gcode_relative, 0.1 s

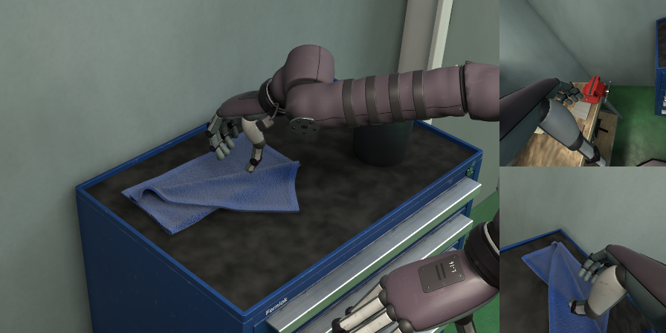R 606 -687 1061, 7 -7 -99, 84 -54 10, 44, tips 15 13 139, 21 71 140, 4 71 140, -13 72 136, -27 74 121. L 411 -51 1264, 0 0 -100, -100 0 0, 114, tips 15 24 137, 21 -109 141, 4 -109 141, -13 -110 136, -28 -111 118. Camera 584 534 1916, 0 -81 -58, -100 -1 2

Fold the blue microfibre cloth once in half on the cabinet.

T1 G91 G1 X-17.7 Y0.4 Z0.1 A0.8 B0.9 C-1.5 S43.4
